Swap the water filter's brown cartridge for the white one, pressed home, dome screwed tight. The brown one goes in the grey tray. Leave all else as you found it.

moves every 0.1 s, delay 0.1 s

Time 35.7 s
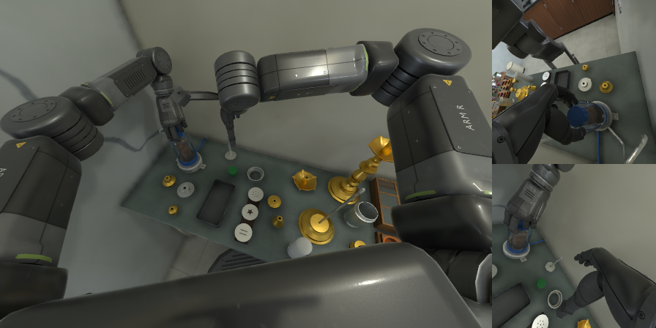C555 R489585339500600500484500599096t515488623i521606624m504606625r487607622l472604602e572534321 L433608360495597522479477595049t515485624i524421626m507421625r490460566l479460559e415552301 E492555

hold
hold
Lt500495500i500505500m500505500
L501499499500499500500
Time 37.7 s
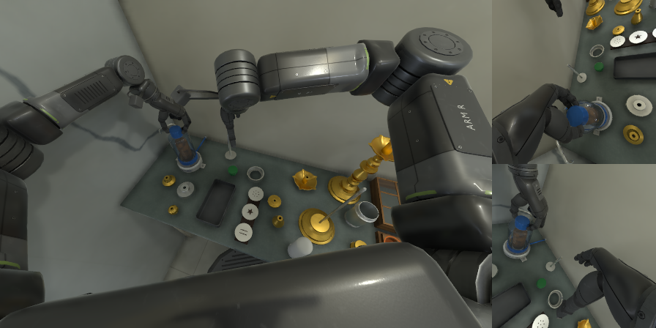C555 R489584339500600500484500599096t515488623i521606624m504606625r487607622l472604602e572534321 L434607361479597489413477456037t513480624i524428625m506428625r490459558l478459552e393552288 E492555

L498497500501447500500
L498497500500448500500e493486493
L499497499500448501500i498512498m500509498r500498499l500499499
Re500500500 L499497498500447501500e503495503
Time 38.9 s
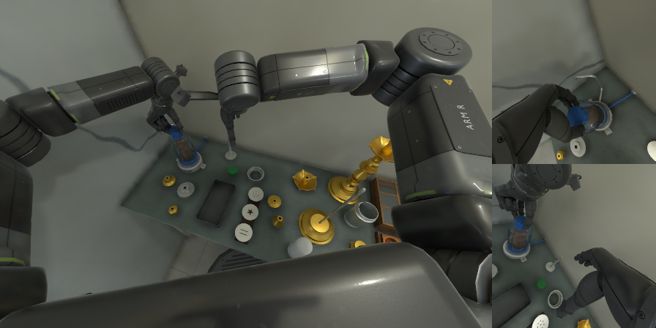C555 R489585339500600500484500599096t515488623i521606624m504606625r487607622l472604602e572534321 L433608361523597496595477479037t515481625i525428626m506429625r490457556l478458550e399547292 E492555

L501498496499441501500e528508515
L502498497500461501500
L501499498500484500500
Lt502485497i498509498m500506498
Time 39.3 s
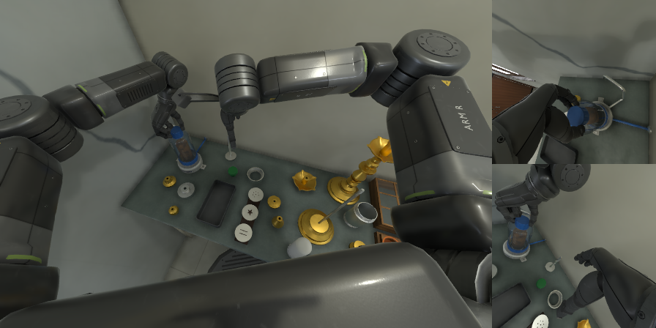C555 R489586339500600500484500599096t515488623i521606624m504606625r487607622l472604602e572535321 L433608361520598510587478543037t515481625i525429626m506429625r490457556l478458550e409550298 E492555

Lt501488498i498508498m500505499
hold
hold
hold
L500498500
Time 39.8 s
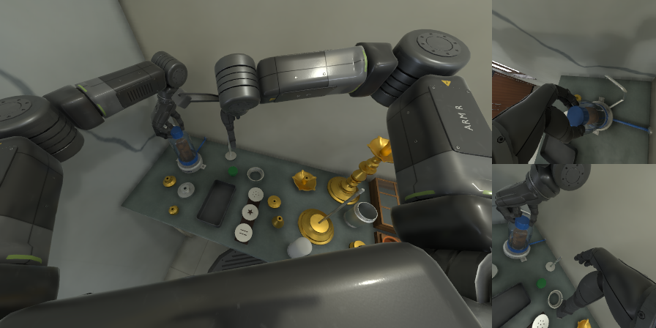C555 R489586339500600500484500599096t515488623i521606624m504606625r487607622l472604602e572535321 L433608361520597510587477544037t515481625i524428626m506429625r490457556l478458550e409550298 E492555

hold
hold
hold
Rt500505501i500495501m500495500r500495500l500497502 L501490499e501491501
Rt500510501i500490501m500489500r500489500l500492504 L501480499e502481500
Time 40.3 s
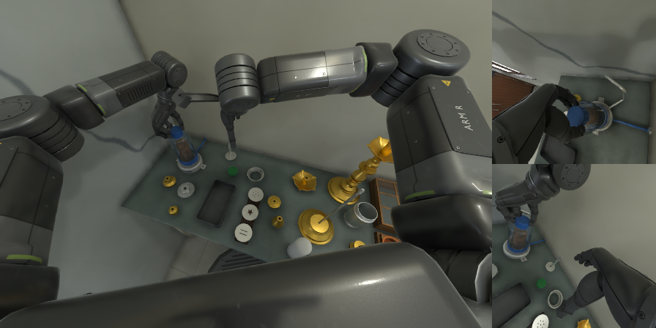C555 R489586339500600500484500599096t515488623i521606624m504606625r487607622l472604602e572535321 L433608361520597510587477544037t515481625i524428626m506429625r490457556l478458550e409550298 E492555

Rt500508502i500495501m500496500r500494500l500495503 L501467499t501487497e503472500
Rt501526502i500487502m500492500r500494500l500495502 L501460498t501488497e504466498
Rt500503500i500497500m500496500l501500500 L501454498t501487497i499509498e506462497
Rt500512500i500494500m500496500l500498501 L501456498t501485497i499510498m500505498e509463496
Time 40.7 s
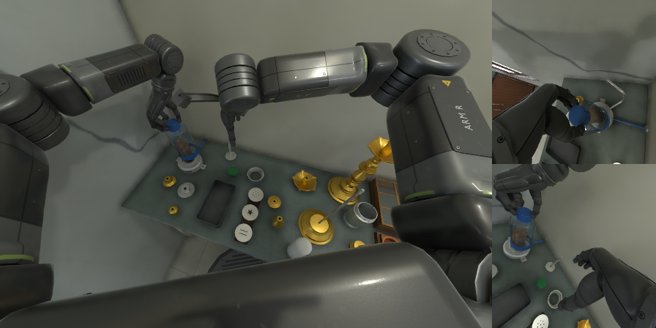C555 R489586339500600500484500599079t515502626i521595626m504598625r488598622l472597606e572535321 L433596361520597510587477544036t515480624i524428625m506430625r490457556l478458550e410539298 E492555

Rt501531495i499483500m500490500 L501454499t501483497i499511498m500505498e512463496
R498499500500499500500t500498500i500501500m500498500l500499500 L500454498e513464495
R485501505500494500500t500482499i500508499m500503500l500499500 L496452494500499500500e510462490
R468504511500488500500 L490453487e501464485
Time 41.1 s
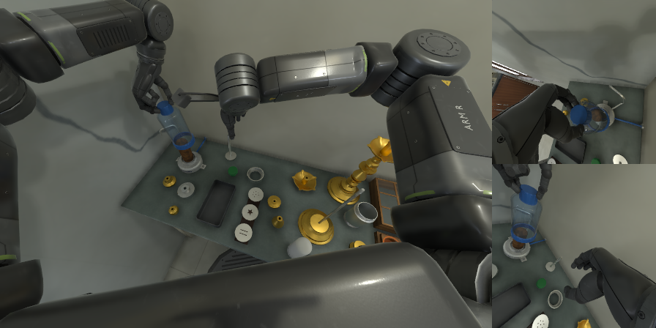C555 R488585339500600500484500599046t516524625i520582627m504589625r488595622l472596607e572535321 L433578361520597510587477544034t514479624i524428626m506431624r490457556l478458550e413523295 E492555

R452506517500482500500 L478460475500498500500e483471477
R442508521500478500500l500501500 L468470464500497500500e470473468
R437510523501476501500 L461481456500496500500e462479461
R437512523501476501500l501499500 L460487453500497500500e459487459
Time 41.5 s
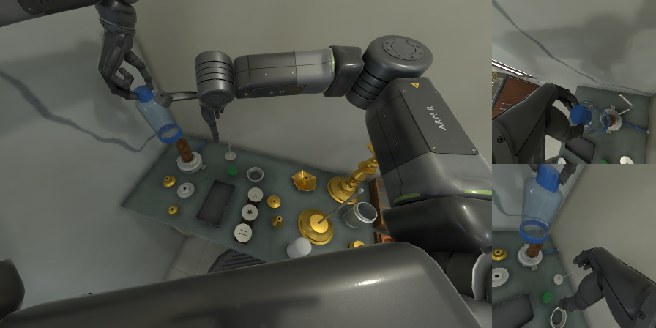C555 R470589346501600499461501592079t515500625i521594626m504594625r488595622l472596607e559538323 L425562351520597511586478546034t514479624i524428626m506431624r490457556l478458550e407510285 E492555

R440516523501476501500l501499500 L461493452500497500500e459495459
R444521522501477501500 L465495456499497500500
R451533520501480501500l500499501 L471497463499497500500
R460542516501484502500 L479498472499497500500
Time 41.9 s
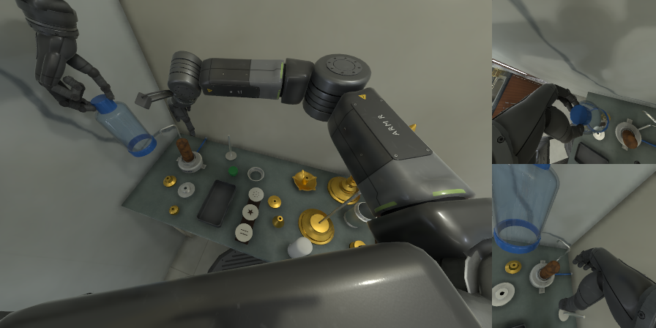C555 R445596355501600499432501573079t515500625i521594626m504595625r488595622l473595607e540545323 L409558333519597512583477550034t514479624i524428626m506431624r490457556l478458550e391506268 E492555

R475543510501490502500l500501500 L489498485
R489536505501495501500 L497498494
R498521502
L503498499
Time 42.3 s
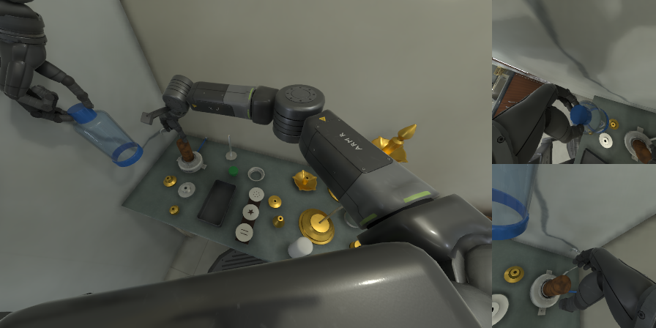C555 R434612360501600500421501561079t515500625i521594626m504595625r488595622l473596607e528557319 L403558325519597512582477552034t514479624i524428626m506431624r490457556l478458550e386507261 E492555

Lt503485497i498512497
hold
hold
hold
